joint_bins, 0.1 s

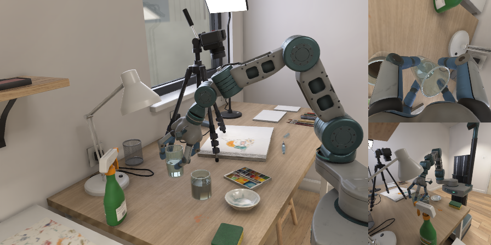R joints 51 -76 19 101 7 30 53, 645 56 138, 49 11 -86, 75 -57 35, 64, tips 0 -43 157, 40 0 156, 0 40 156, -43 0 157. Torso joints 469. Camera 36 843 578, 55 -78 -30, -83 -56 -7

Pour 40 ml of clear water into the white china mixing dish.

126 130 120 125 126 150 129 78 128 128 128 128 127 129 127 128 128 128 127 128 128
